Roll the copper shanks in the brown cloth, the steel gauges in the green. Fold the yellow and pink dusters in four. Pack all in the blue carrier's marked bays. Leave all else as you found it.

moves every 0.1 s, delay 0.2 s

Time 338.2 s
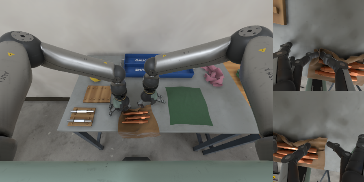C555 R519659339500600499595500531043t500469645i523602629m500530647r477603629e578547321 L480664333498600500599502512000t500511643i523422645m500494643r477423645e422550321 E500554

R498503499501502499500t500503500m500497500
R499502499t500505499i500499501m500492498r500498502
Rt500501500i500501500m500498500r500500501
Rt500503499i500499500m500495499
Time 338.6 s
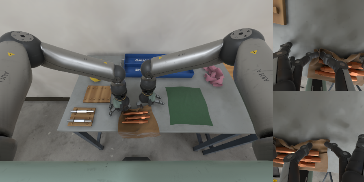C555 R517662339502600501596498527032t500474645i523602629m500524647r477603629e575549322 L480664333498600500599502512000t500511643i523422645m500494643r477423645e422550321 E500554

Rt500501500i500500499m500501500
Ri500501499m500501500
Rr500501499
hold
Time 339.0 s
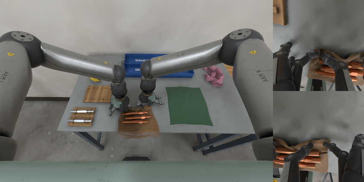C555 R517662339502600501596498527026t500476644i523599632m500520646r477602630e574549322 L480664333498600500599502512000t500511643i523422645m500494643r477423645e422550321 E500554

hold
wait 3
R503500499
R505500500
R506501500
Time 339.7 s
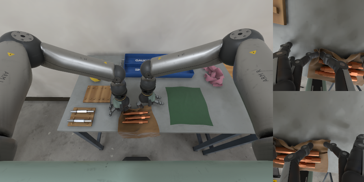C555 R517662339502600501596498527027t500476645i523601630m500521646r477601630e575549322 L480664333498600500599502512000t500511643i523422645m500494643r477423645e422550321 E500554

R505502500
R503502500
R501502500
R501503499
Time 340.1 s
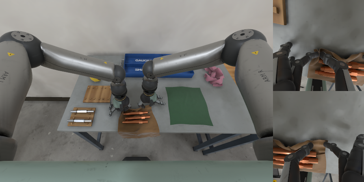C555 R519663339502600501596498527027t500476645i523601630m500521646r477601630e576549322 L480664333498600500599502512000t500511643i523422645m500494643r477423645e422550321 E500554

R500503499
R500502499
R500501499
hold
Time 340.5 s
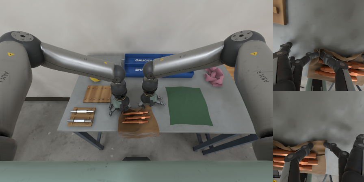C555 R519664340502600501596498527027t500477644i523601630m500521646r477601630e576550322 L480664333498600500599502512000t500511643i523422645m500494643r477423645e422550321 E500554

hold
Rt500499501
Rt500501501i500501499m500499501
R500501499t500503500m500495499r500501499
R499501498t500509497i500498501m500486495r500498501
R498502498t500515495i500495504m500478491r500495504
Rt500514495i500493505m500481492r500493505
R498500499500500500500t500511497i500495504m500488496r500495504
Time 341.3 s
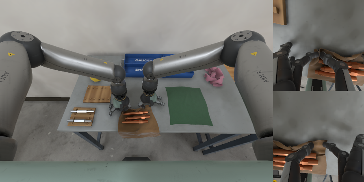C555 R519664339502600501596498527019t500480644i523600632m500516645r477600632e576550322 L480664333498600500599502512000t500511643i523422645m500494643r477423645e422550321 E500554

R498500498t500505500i500496503m500497501r500496503
R498500498t500494504i500512490m500511507r500512490
R498500498t500497503m500509506
R497500498t500498501i500510492m500503502r500510492
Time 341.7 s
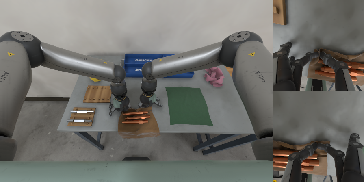C555 R518665339502600501596498527000t500490642i523590639m500503641r477590639e575551322 L480664333498600500599502512000t500511643i523422645m500494643r477423645e422550321 E500554

Rt500503499i500503497m500491496r500503498
R498501499t500509497i500498502m500482492r500497502
R498501499t500510496i500494505m500483491r500493505
Ri500494505m500486493r500494505
